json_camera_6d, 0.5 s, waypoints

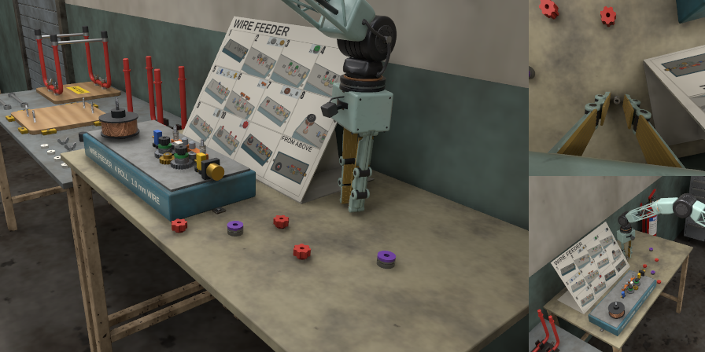R 192 45 1100, -1 93 38, -27 -37 89, 33. Base. Camera 1308, 1 -92 -38
{"arm": {"position": [0.192, 0.045, 1.100], "rotation": [-0.963, 0.089, -0.253, -0.268, -0.366, 0.891], "gripper": 0.033}, "base": [0.000, 0.000, 0.000]}

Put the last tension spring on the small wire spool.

{"arm": {"position": [0.192, 0.045, 1.100], "rotation": [-0.966, 0.085, -0.245, -0.259, -0.367, 0.893], "gripper": 0.000}, "base": [0.000, 0.000, 0.000]}
